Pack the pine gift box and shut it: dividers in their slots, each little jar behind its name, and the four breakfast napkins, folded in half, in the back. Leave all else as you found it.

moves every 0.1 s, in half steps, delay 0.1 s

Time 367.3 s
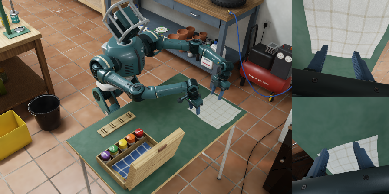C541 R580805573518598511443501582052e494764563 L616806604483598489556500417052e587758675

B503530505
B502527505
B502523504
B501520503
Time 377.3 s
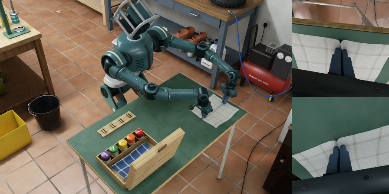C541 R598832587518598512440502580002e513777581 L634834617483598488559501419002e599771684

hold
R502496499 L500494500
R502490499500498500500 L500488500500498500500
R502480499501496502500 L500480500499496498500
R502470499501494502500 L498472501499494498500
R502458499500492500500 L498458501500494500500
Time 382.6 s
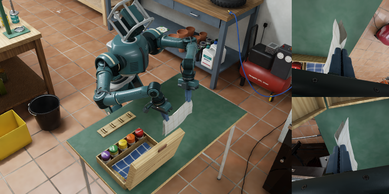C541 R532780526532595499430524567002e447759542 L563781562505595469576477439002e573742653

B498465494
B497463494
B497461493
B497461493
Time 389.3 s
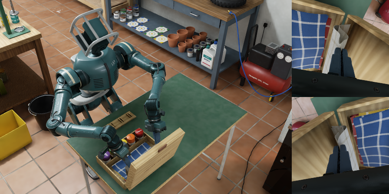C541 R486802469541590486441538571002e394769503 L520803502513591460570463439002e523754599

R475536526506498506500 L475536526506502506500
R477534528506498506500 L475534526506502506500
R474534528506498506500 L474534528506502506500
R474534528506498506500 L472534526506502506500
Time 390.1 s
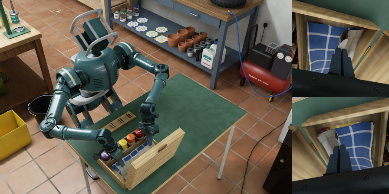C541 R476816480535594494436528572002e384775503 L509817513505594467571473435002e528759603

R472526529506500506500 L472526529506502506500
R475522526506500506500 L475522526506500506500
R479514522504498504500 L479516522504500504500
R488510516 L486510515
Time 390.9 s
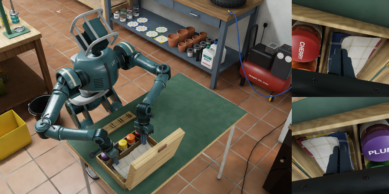C541 R468823488530595499434522572002e377776504 L502824521500596472571480433002e531762606

hold
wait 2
R500500500499500501516 L500500500500500500516
hold
hold
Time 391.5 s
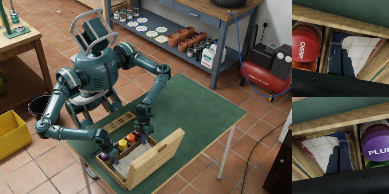C541 R468823488530595499434522572004e378776504 L502824521500596472571480433003e531762606

hold
hold
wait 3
R500498500 L500498500
R499494501 L497494500
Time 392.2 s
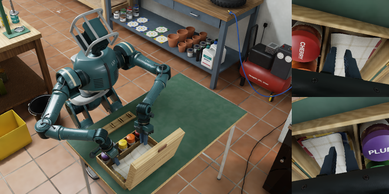C541 R468823488530596498434522572018e378776504 L502824521500596472571480433018e531762606

R499484504501498501500 L496484502500500503500
R497474506503498503500 L496474504
R499464504503498503500 L497464506502500504500
R497458503503500503500 L496458504
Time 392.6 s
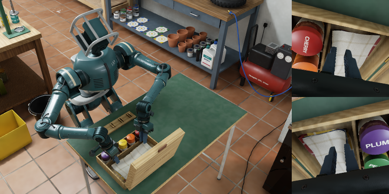C541 R468819489528596500433520572018e378775504 L501820522498596472571481432018e531760606

R501454499503500503500 L500454500503500503500
R506454494 L506454494
R511456488503498503500 L511456488503500503500
R514458485 L514458485
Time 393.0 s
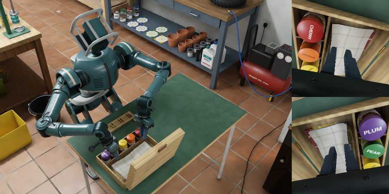C541 R468810488527596501433518572018e380772503 L501811521497596473572484432018e531756606

R515462484503500503500 L515462484503502503500
R514466485 L514466485
R511474488501500501500 L511474488
R507482493 L507482493
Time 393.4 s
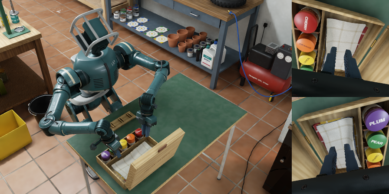C541 R471802485525597503432515572018e386769503 L504803518495597475571486431018e529753605

R504490496 L503490497
R501496499 L501496499
hold
hold
R500496500500502500540 L502500504501500501540
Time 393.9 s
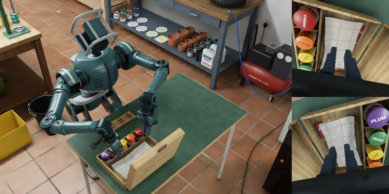C541 R472800484525597504432515572018e388768502 L505801517495597475571486431018e528752604

R500490503499506499540 L505498510501500501540
R502480507499514499540 L510496521501500501540
R505472510498520496540 L515492531501500501533
R506460511497526494540e493478499 L520490543
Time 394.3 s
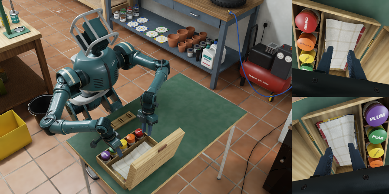C541 R472798485526597502436516575039e387767502 L506801519494597476571487431035e530752606

R506454514497532494538 L523490552503500503500
R506448517497534494500 L527488556
R507450515497536494500 L528488557504502501500
R512448514497536492500 L526488557504502501500e528486549
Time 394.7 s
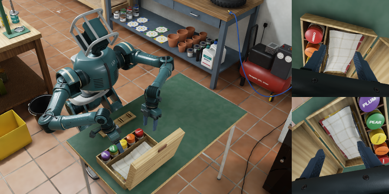C541 R473789488529595494454520587075e387763502 L511799529493597477572489431059e537751615

R513448512498536490500 L524490559504502504500
R516450509498534490500 L523490560
R520452508500534489500 L521492562503500503500
R524452504500534486500 L519492562504500501500
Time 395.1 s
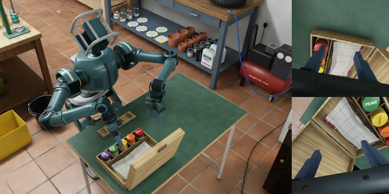C541 R475778490533593484480524595086e388759502 L516796542491597479571492430059e543750626

R526452502500534486500 L516492562504500501500
R528454499500534486500 L514492563503500503500
R530454498500534483500 L513494562503502503500
R531456496500532483500 L510494562503502503500
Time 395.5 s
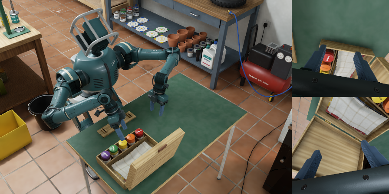C541 R481768491537590475506524597086e393754503 L520795555490598481571494430059e547750637

R532456495500532483500 L509494563
R534456493501532482500 L509496566503500503500
R535458492499532480500 L507498565
R536460488499532480500 L506498564503500503500
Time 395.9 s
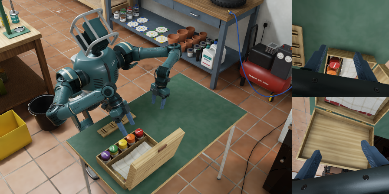C541 R487759490541585466532522592086e399750504 L522793568488598482571496429059e550751650

R542462482501532482500 L506498564
R552466472502530480500 L506498564503500503500
R560474463501528479500 L505496565
R565482454501526479500 L505496562504502501500
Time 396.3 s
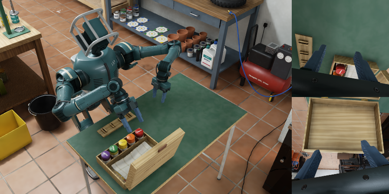C541 R496751486544579457555515582086e407747506 L523793582487598484571498429059e550752663

R568488449501522479500 L506498561
R560492452501518482500 L504498551
R547496459501512484500 L504498542501500501500
R532496472500508489500 L502498530
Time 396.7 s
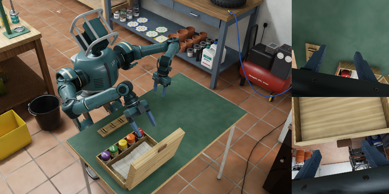C541 R510748477547573451569504572086e418745510 L524792594486598485570499429059e549754674

R519498483500506494500 L500500517501500501500
R510498493 L500500506
L501500501
hold
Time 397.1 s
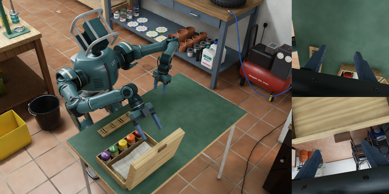C541 R515747473548571449573500569086e423745512 L525792598485598486570500429059e548755678

L500500500
R501502499500500500483
hold
R504504496
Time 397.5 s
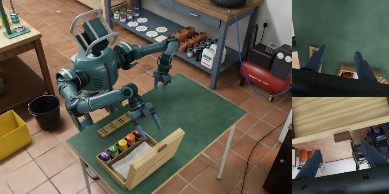C541 R515747473548571449573501569079e423745512 L525792598485598486570501429059e548755678

R507508493
R512514490
R515518487500500497500
R518520484
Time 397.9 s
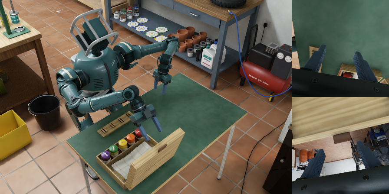C541 R517749471548571449573500569069e424745512 L525792598485598486570500429059e548755678

R519522483
R519522483
R519522483
R519522483
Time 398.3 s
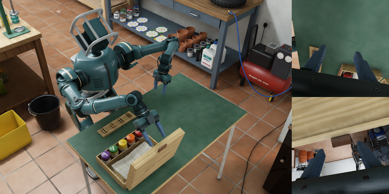C541 R521754467549571449573499569069e427747514 L525792598485598486570500429059e548755678

R518524481
R517524483
R514520485
R511516488
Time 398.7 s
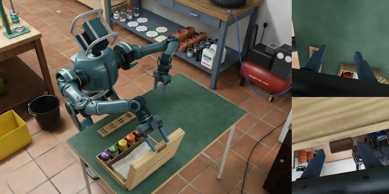C541 R525759464549571449573499569069e431749516 L525792598485598486570500429059e548755678

R508510491
R506506494
hold
hold
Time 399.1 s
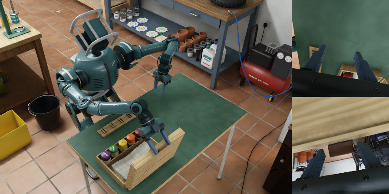C541 R526761462549571449572499569069e434749517 L525792598485598486570500429059e548755678

hold
R501504499
R503506497500500500497
R503504497
R501502499500500500497
